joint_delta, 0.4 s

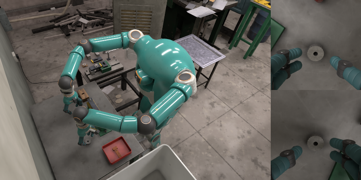R joints 97 44 -74 75 90 -87 -146, 569 -122 50, -1 -1 -100, -95 -31 1, 43, tips 0 -31 146, 12 30 146, -12 30 147. L joints 97 39 -71 68 -93 89 83, 586 103 50, 0 0 -100, 83 55 0, 44, tips 0 31 145, 12 -30 147, -12 -30 146. Torso joints 450. Base. Camera 699 645 1033, -41 -53 -74, -83 56 5

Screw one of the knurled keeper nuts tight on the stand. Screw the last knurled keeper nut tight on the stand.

R475488494491481523496489t500506500i500496500m500495500 L478488490491485473498491t500496500i500505500m500505500 B500500500
